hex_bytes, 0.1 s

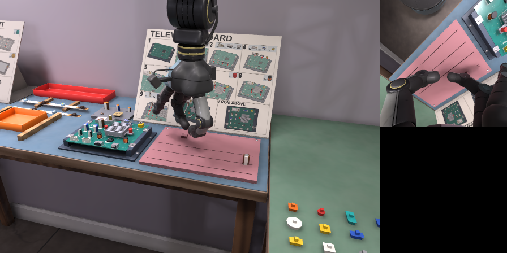R 4 313 628, -1 100 0, -50 -1 86, 15, tips 0 -20 158, 30 125 157, 0 18 160, -30 123 158. Camera 379, 1 43 90, 100 -2 0

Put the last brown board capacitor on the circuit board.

73A72A807800800800E7C800800800800800800800800800800800800
